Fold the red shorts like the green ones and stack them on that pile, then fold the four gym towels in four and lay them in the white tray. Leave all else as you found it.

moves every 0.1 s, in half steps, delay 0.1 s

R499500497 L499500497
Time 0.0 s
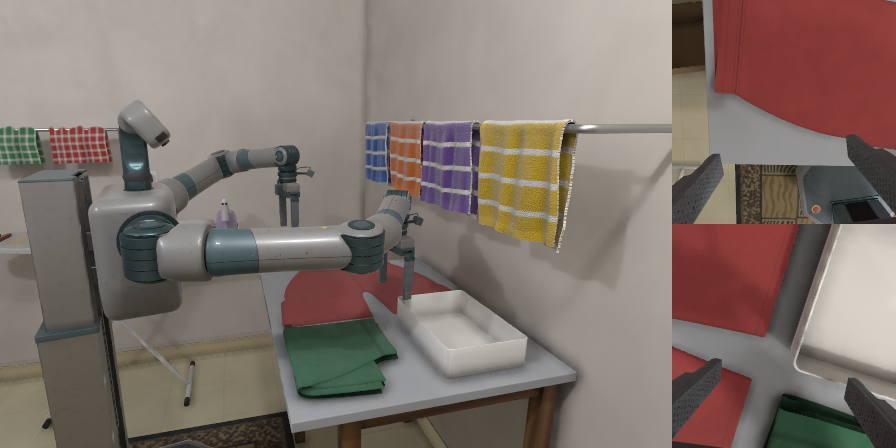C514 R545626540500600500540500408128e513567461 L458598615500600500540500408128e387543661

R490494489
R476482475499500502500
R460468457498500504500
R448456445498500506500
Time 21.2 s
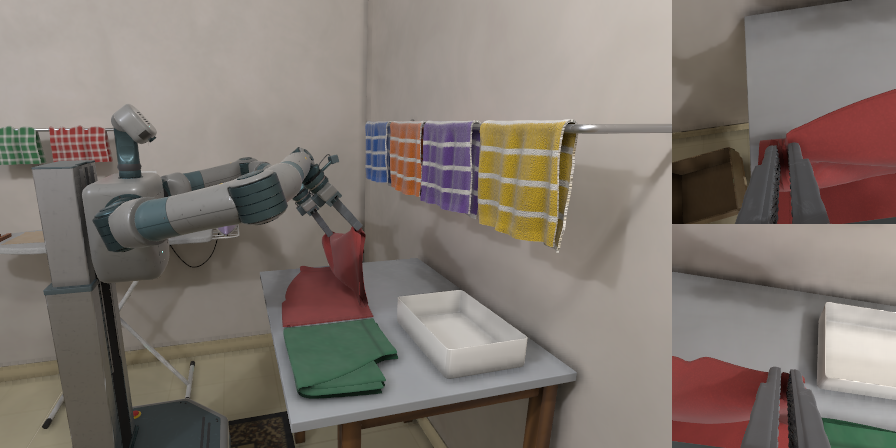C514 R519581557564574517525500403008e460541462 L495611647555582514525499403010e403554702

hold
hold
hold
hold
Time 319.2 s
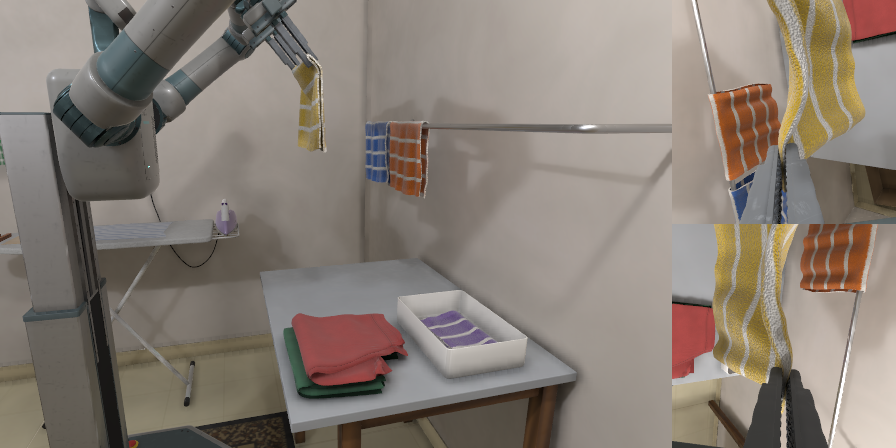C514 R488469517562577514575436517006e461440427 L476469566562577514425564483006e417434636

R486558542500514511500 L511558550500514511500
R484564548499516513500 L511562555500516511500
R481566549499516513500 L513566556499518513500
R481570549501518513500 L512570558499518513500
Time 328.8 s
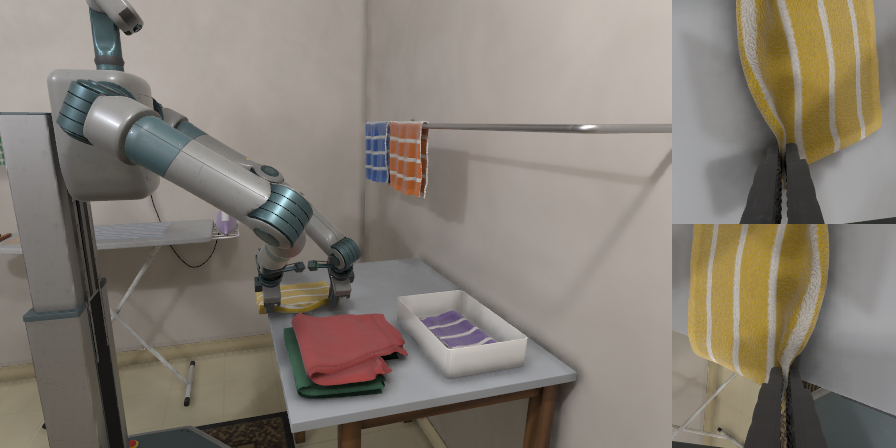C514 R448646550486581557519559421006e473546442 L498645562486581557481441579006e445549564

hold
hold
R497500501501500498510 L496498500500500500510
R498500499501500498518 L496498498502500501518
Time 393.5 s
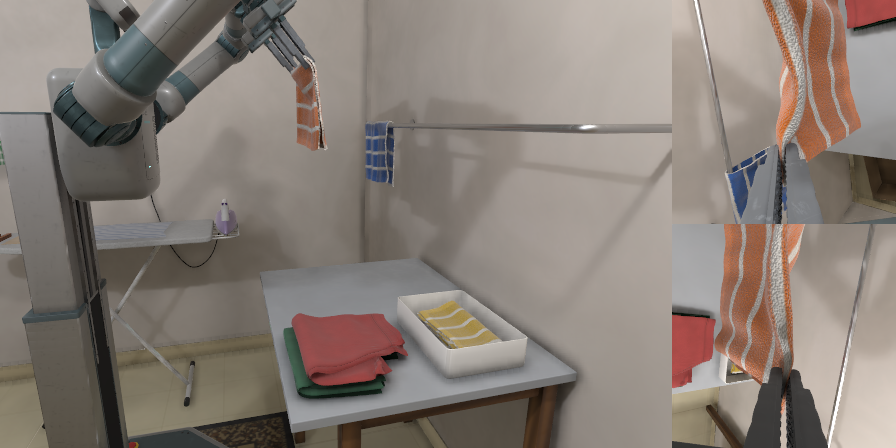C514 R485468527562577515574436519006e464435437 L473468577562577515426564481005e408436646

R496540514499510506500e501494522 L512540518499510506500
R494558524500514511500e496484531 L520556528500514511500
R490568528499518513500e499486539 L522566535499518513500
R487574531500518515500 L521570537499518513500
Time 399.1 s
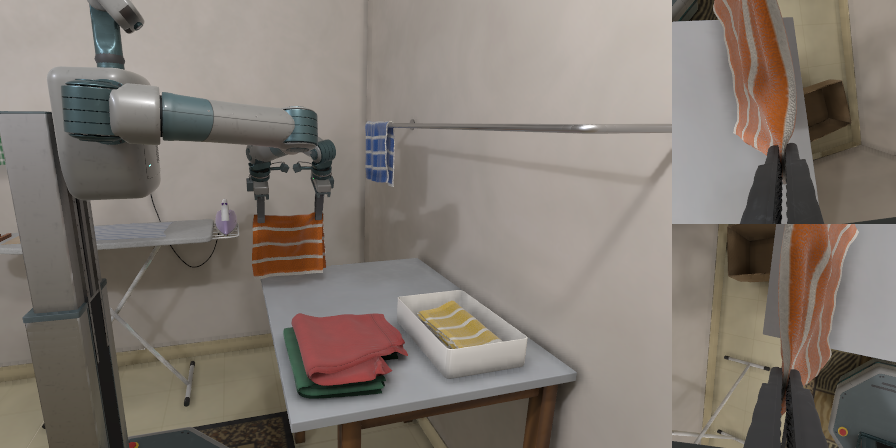C514 R434588609491593536522537410006e476507510 L484588621491593536478463590005e430503652

R501530487 L500528489
R503538482e506516487 L503538484
R504540476502502501500 L506538476e521516476
R507536464504502502500 L509534465503502499500
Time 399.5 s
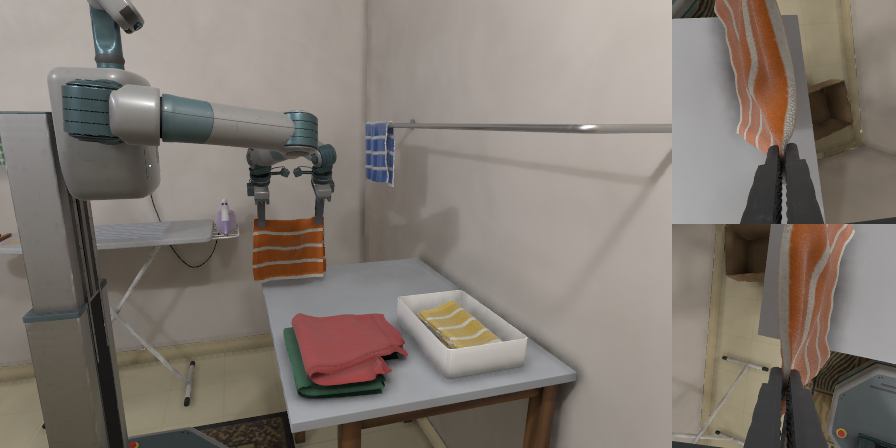C514 R435592608491593536522537410006e476510509 L485592620491593536478463590005e431505651

R509530454 L510528452504502500500
R512528442506500501500 L511528444506502501500
R513528438506500501500 L513528438508500501500
R513536440507500503500 L513536440
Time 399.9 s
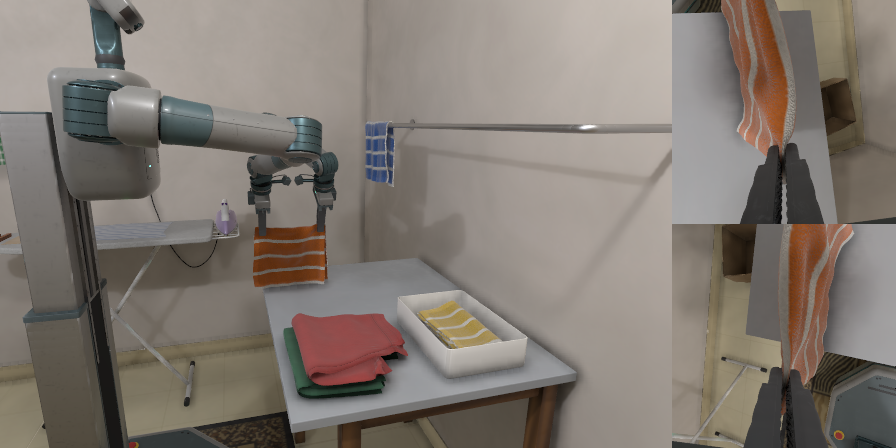C514 R437598600491592539521540411006e479513503 L487598612491592538479461589005e436508645

R511544444506500502500 L511544444506500501500
R509554447506500502500e513536440 L509552447506500501500
R507560449506500502500e510538441 L509558449506500501500
R509564447506500501500e507544438 L509564449508500501500
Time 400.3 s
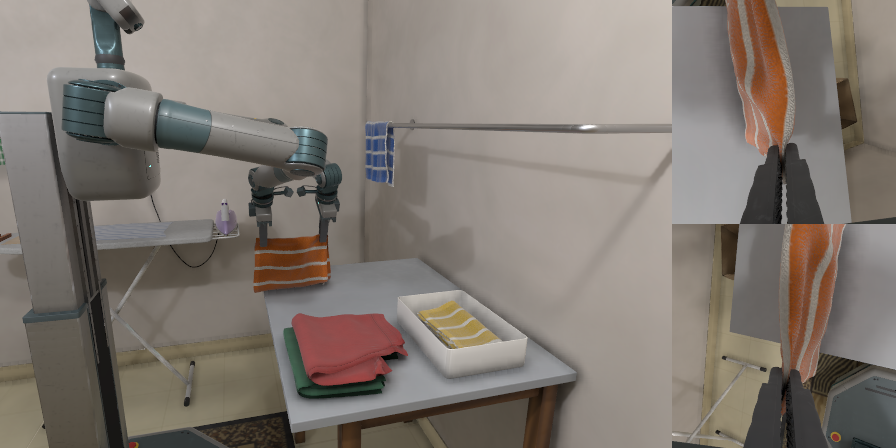C514 R439606591490590542521543412006e482520492 L489606603490590542479457588005e442513635

R509568447508500501500e503548436 L509566449508502501500
R509568447508500501500 L509568447508502501500
R508570445508500501500 L510568446506502501500
R508566445507500503500 L510566446506500501500
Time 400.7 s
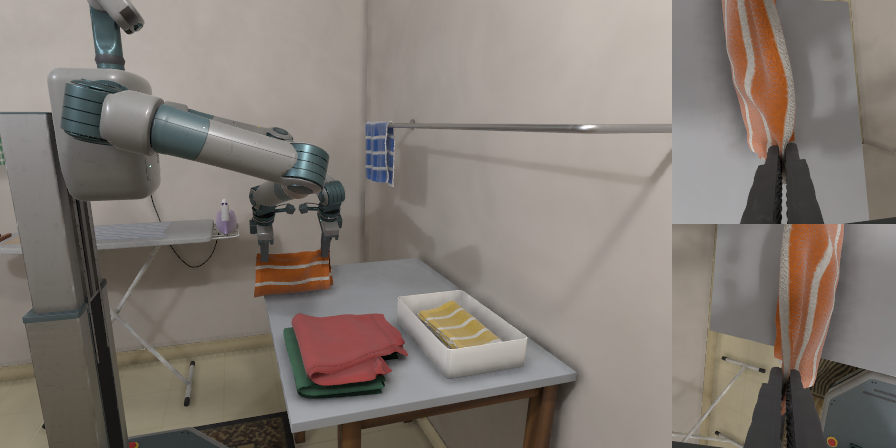C514 R441617582489588546521547414006e482528481 L491617594489588546480453586005e447521624

R511564444508500501500 L510564446506500501500
R511562444508500501500e494536432 L510560446508500501500
R511562444508500501500 L511560444508500501500
R512558446508500501500 L511558444508502501500
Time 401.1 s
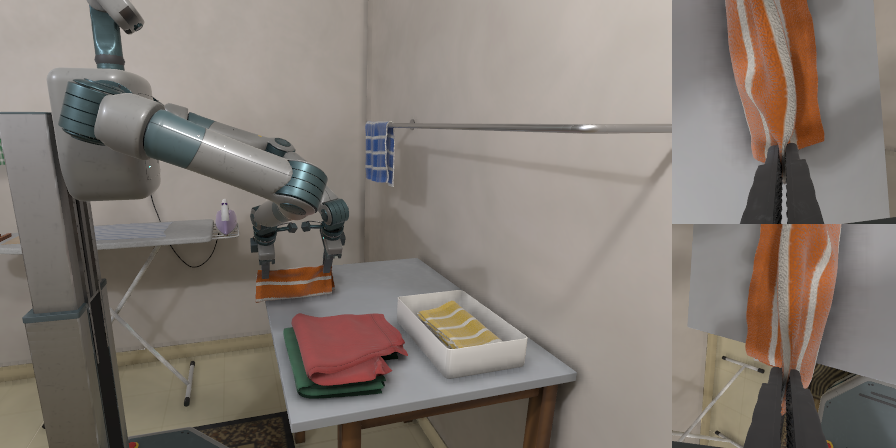C514 R442628573488586549520551416006e481537469 L493628585488586549480450584005e450530610

R512556446 L510556446508502501500e509538404
R509552447506500502500 L509552447506502501500
R509548447506500501500 L511546448506500501500
R509544449508500501500 L509540449506500501500
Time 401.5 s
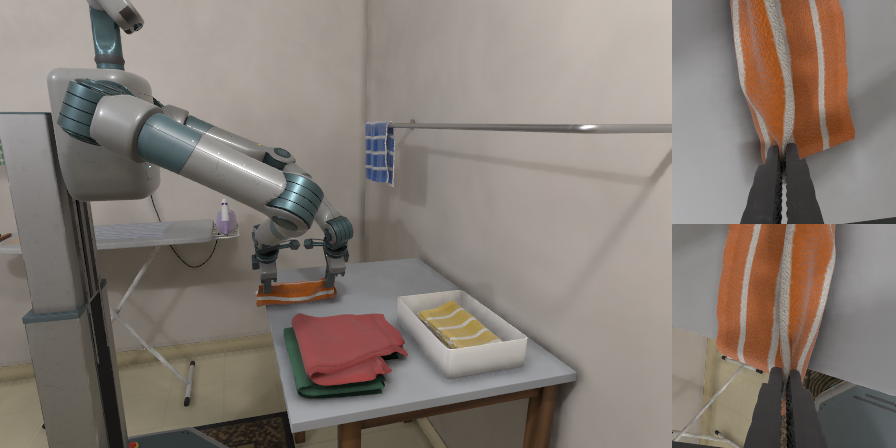C514 R445637564487584553520554418006e479543458 L495637576487584553481446582005e451538594

R511538450 L510536452506500501500
R509532454506502502500 L507530453506502501500
R508526456506500502500e498496460 L508526456
R507520459e499492462 L507520459504502500500
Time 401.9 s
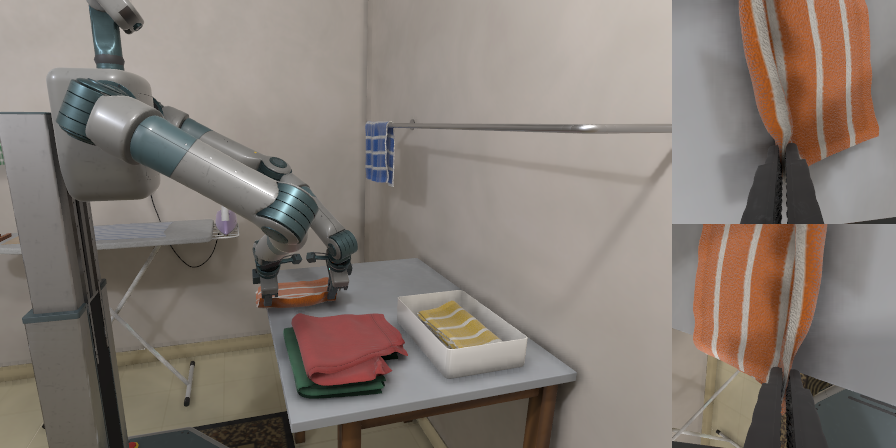C514 R446643555487582556519557420006e476546448 L496643567486582555481443580005e450544579

R507516464504500502500e500490470 L505516463504500500500
R502510475e500492480 L502510475
Re503492493
hold
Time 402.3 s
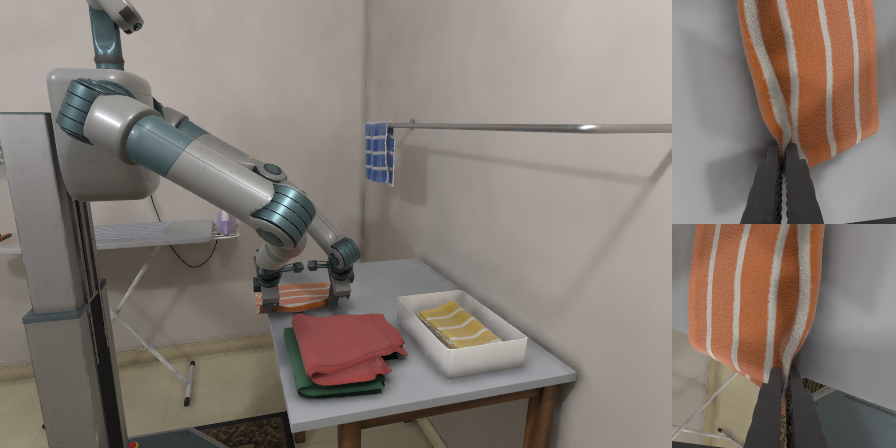C514 R448646549486581557519559421006e475546442 L498646562486581557481441579005e447548566

hold
R498502504
L497500501
R497502501501500498510 L498500499500500500510
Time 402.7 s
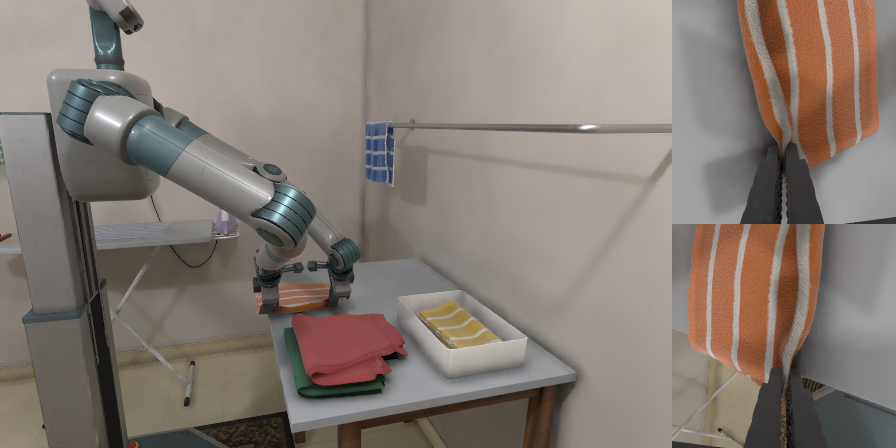C514 R448646549486581557518559421006e475546442 L498646562486581557481441579005e447548566

R497500501501500498506 L498500499500500500507
R497500501501500498508 L497498501500498500509
R499498502 L497498501
R500498500498500499503 L498496499500498500514
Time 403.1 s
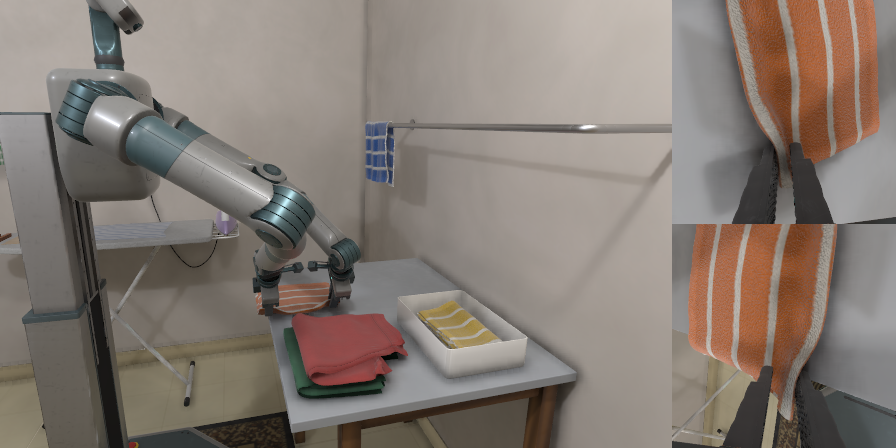C514 R448646549486581558519559422024e475547441 L498645561486581557481441579024e447548565

R501490492 L503488488
R502480479498498499505 L506478476498500499504
R504468469496498498500 L505468474494498498500
R506460466493496497505 L499460476491496496506
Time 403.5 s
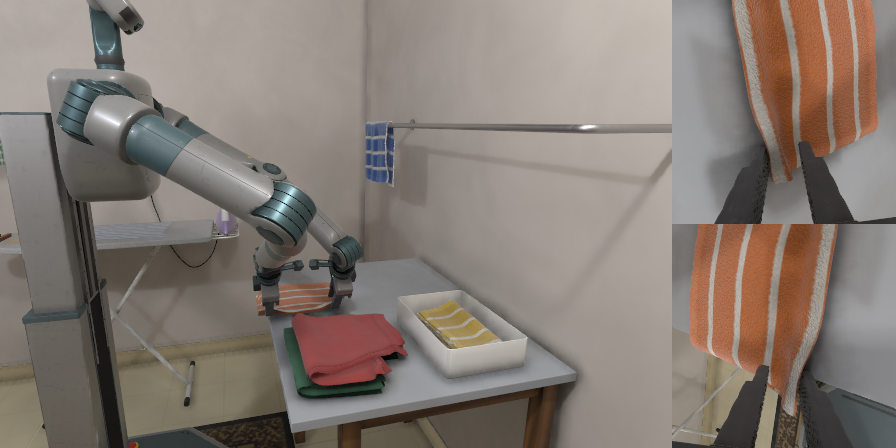C514 R448643547486581557519558421032e475545440 L499643559486581557481442579032e447547563

R502454464486492496500 L495452487485492496500
R500448465481488494504e540404524 L493444491479488493503
R497450471475484492500e542400544 L492448494475484492500
R496456479474480489500e539402560 L489454495476480490500e514454593
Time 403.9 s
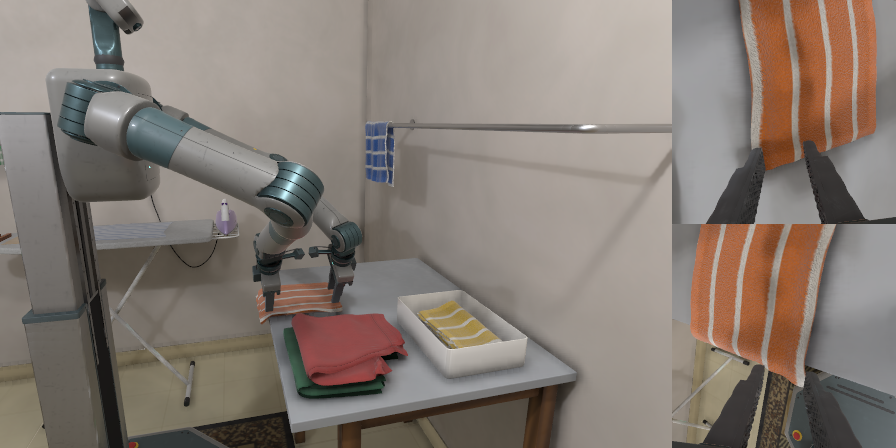C514 R449635541486586550525552418041e479535439 L499635556486586548475450583041e451541573

R496466485475478487500 L485464500478476486500
R496470489477476483503e525430568 L482468506477474483503
R495472491477474482500e519440567 L477472514477472482500
R495472496477472482500e514448569 L473472523476472481500
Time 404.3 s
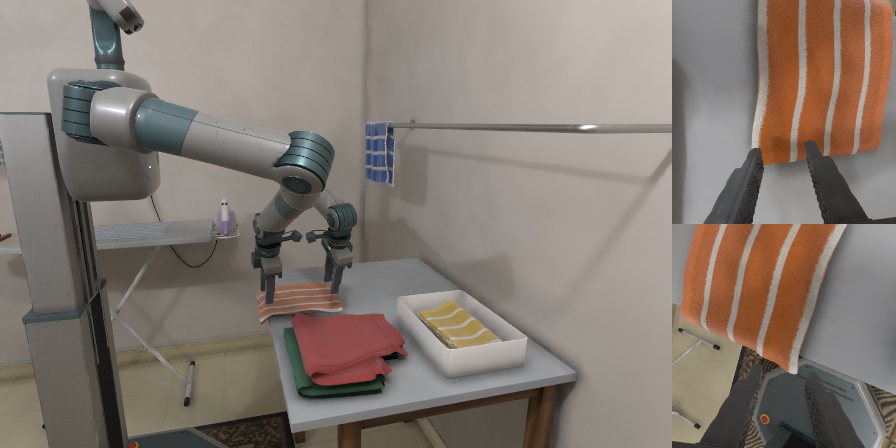C514 R449629538488593535539537416044e485522448 L497628556488593534460464584044e453535590

R494474498476470481500e512450573 L466472533476470481500
R496476498476470479504e509444586 L460474542476470481504
R496476498475470478500e505442594 L455476548476468481500
R498478499475468478500e501452590 L451478553474468480500
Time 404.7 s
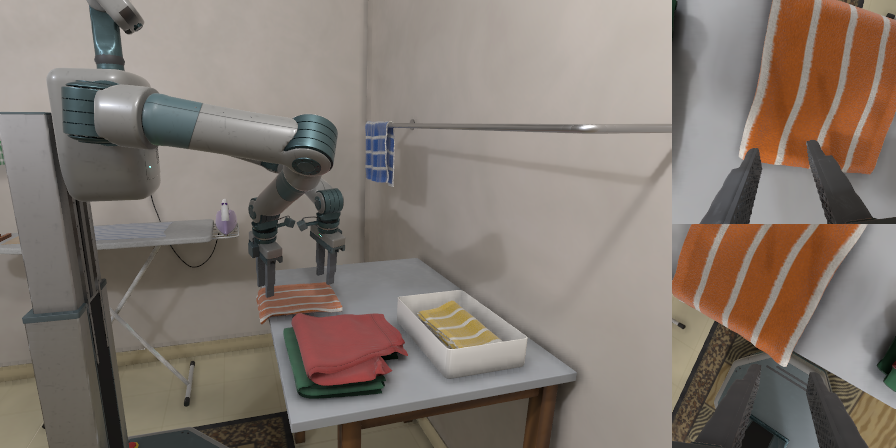C514 R449624537494598521557521420048e487514460 L491624561495598519443481580048e449532612

R496480500475468478500e496458590 L450480557475468478500
R497482503475468478504e490462594 L446482560475468478505
R497484503473468477500e486456605 L446484560475468478500
R497486503473468477500 L444486559475468478500
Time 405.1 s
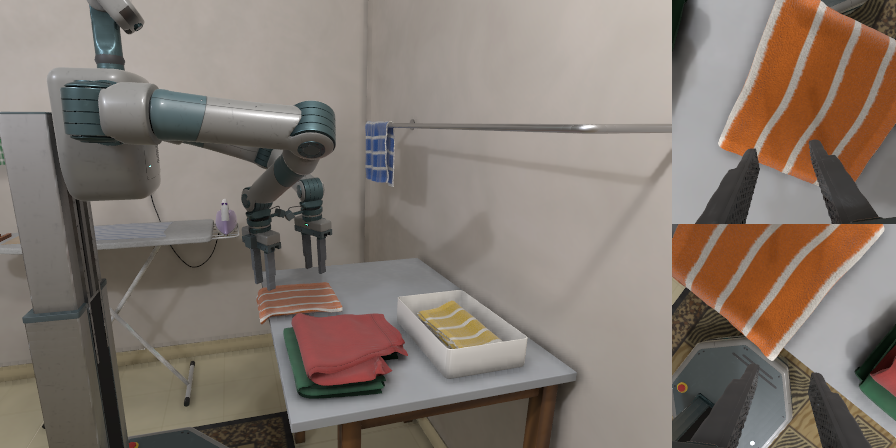C514 R448620538504600506572501431052e487507475 L483620571506600504427501569053e437531635

R497490503473468477500 L444490554473466477500
R497490501475468476506 L444492550475466478507
R497494503478466475500e473488584 L444496544477466477500
R497496503481466474506e473516567 L444500539485466474506
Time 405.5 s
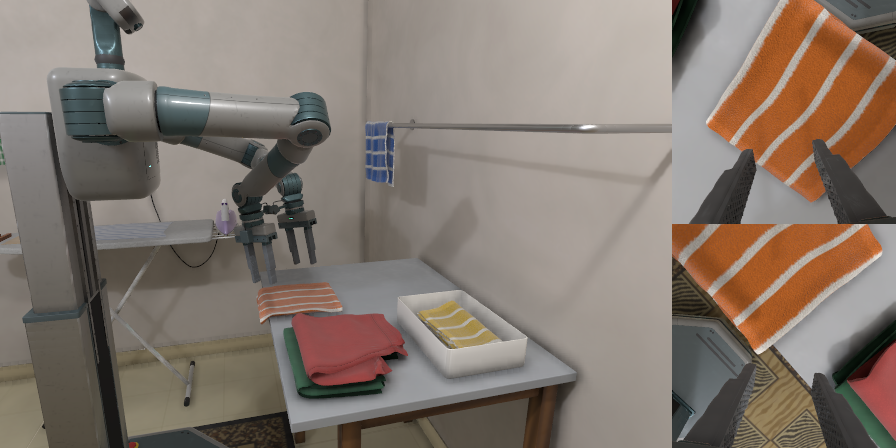C514 R448618539516599493582483445058e483502494 L475618580518598492418519553060e419533655

R495500507488464473500e479532548 L437504534490464474500
R495504511493464471506e481544540 L433506530493464471506
R492508514495464472500e477554538 L425510527495464472500
R488510517496466470506e475560539 L422512525496464470506
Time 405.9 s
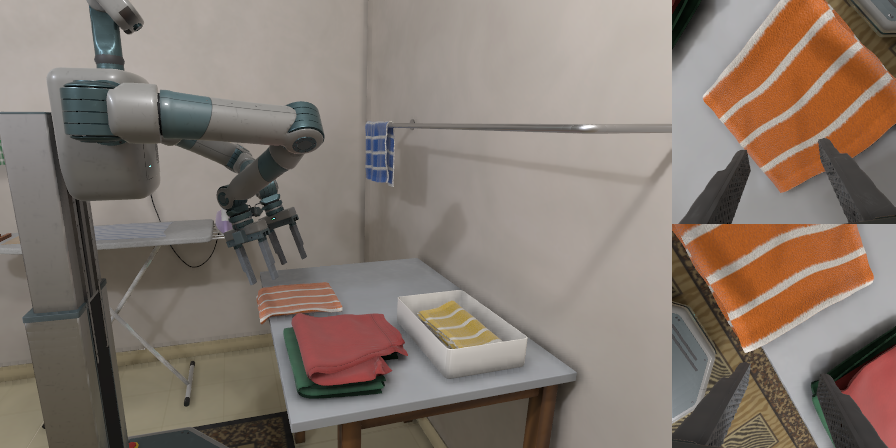C514 R448618540535593490587464467070e479506504 L464618587537592490413538531072e401538665

R486512518495466472500e473560536 L418514524495464472500
R484516517497466472505e471564533 L418516519495466472505
R485518515497466472500e470566529 L419518515497466472500
R484520513497468472505e467570525 L424520511497468472505
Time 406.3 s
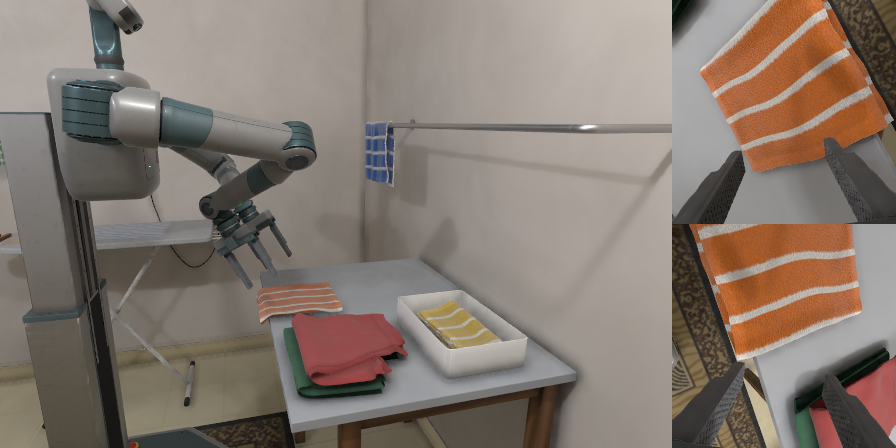C514 R446620544551586496585449486081e475517510 L450621592553585496416553511083e383546669

R482522512496468474500e466568523 L430520507496468474500
R482522512496470474504e469566517 L435520505498470475500
R482524512497472477500e469566511 L441522501498474475500
R481524509499474476500e468570504 L449526498499478476500
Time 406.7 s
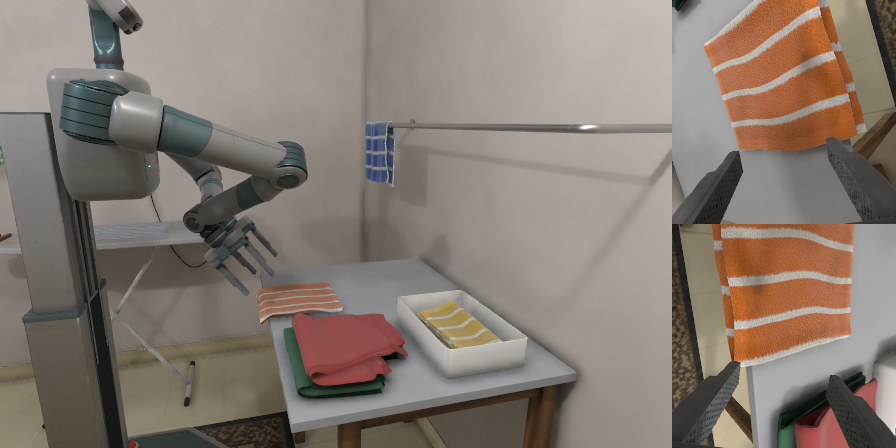C514 R443623546563577504577437503090e469530514 L438624594565576506424565495088e369554668

R482532506501480477500e466576498 L453534497504482476500
R480540502504484476500e461582494 L459540495505486478503
R478546501506488476500e456586490 L462544492505488478500
R476550501505488478500e454586485 L466544492504490480500
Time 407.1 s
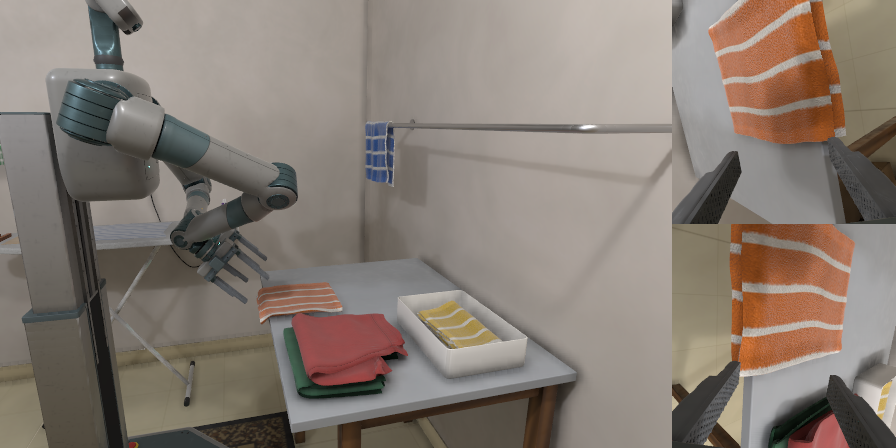C514 R440628547571569512568428511090e463543514 L431629594573568513433574488091e360563663

R477550499504490480500e456578486 L469546491503492482500
R479550498503490484500e460560492 L473542491504494485500
R487534499 L481528494502496490500
R494518499502496494500 L489514495
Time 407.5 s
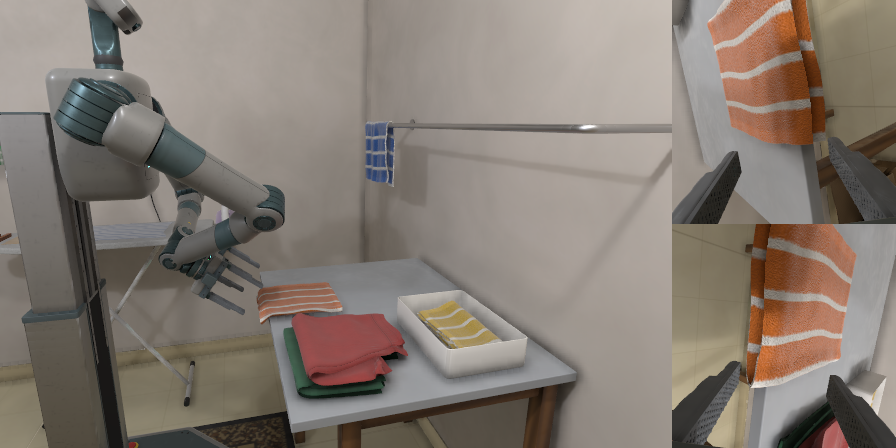C514 R436637548579559518557419514090e455558512 L426637592579558518444581487091e354570658

hold
hold
R499502497500500500500
hold
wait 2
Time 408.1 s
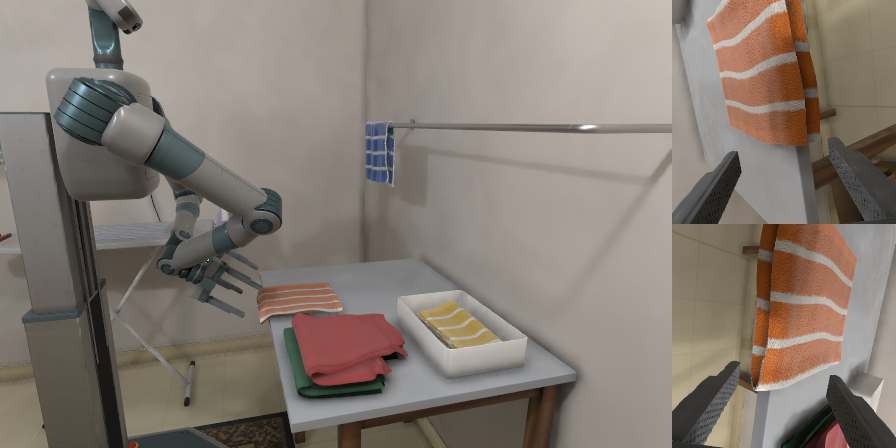C514 R436638548579558520556418514090e453560512 L425638592580557519444582486091e353571657

L500502500
hold
hold
L501502498
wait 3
R505510498501500498500e502506490 L502514494501500498500
R511518496502500494503e500516480 L508526491502500494503
R518526493503500493500e497526471 L516540487503500493500
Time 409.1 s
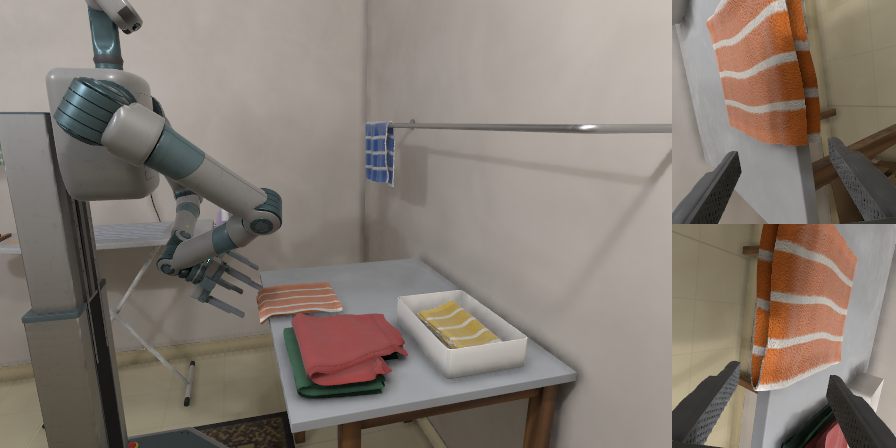C514 R436639548579557520556418514090e453560512 L425638592580557519445582486091e354572657

R523530492502500490500e497530466 L523546486503500493500
R528532495503500488500e497530466 L529548488504500491500
R534530497503502488500e497528462 L534546491504498491500
R536528502e502524460 L538542497
